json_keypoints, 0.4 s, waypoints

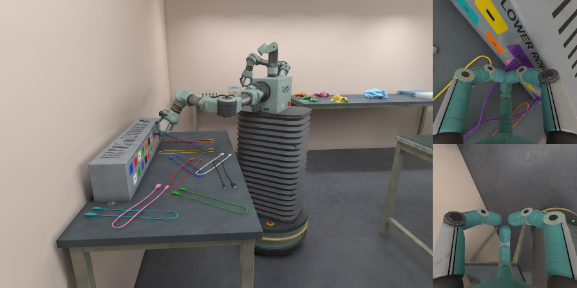R 418 -411 269, 35 -13 -93, -87 32 -37, 13, tips 0 -14 133, 12 7 133, -12 7 133. L 412 634 104, 44 33 -83, 75 37 55, 0, tips 0 8 133, 7 -1 133, -6 -1 133. Base. Camera -592 1688 487, 50 -81 -30, -85 -52 -2
{"right": {"points": [376.7, -395.4, 380.8, 432.8, -415.9, 275.5, 404.2, -405.4, 263.3], "thumb": [0.0, -14.5, 132.6], "index": [12.4, 7.1, 132.6], "middle": [-12.4, 7.2, 132.7]}, "left": {"points": [358.2, 594.4, 204.0, 419.1, 637.2, 109.3, 404.0, 629.9, 98.4], "thumb": [0.0, 7.5, 132.5], "index": [6.8, -0.9, 133.3], "middle": [-6.1, -1.1, 133.5]}, "base": [0.0, 0.0, 0.000]}

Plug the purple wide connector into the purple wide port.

{"right": {"points": [377.0, -396.0, 380.5, 433.1, -416.5, 275.2, 404.2, -405.9, 262.9], "thumb": [0.0, -14.6, 132.6], "index": [12.1, 7.0, 132.3], "middle": [-12.1, 7.0, 132.3]}, "left": {"points": [365.8, 601.5, 206.0, 433.6, 648.3, 117.1, 408.4, 636.2, 98.0], "thumb": [0.0, -5.8, 121.5], "index": [-15.2, 8.8, 113.3], "middle": [15.9, 9.5, 113.5]}, "base": [-0.2, -0.1, 0.000]}
